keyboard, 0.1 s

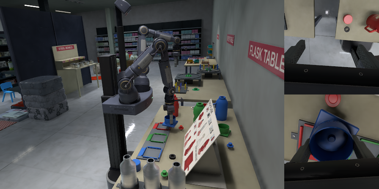R 166 599 1245, 0 100 0, 5 0 -100, 80. L 308 289 1779, 0 100 0, -30 0 -95, 110. Base. Camera 690, -2 30 95, 100 6 0

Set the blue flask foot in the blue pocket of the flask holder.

R> a13 f1 s19 q1 x6
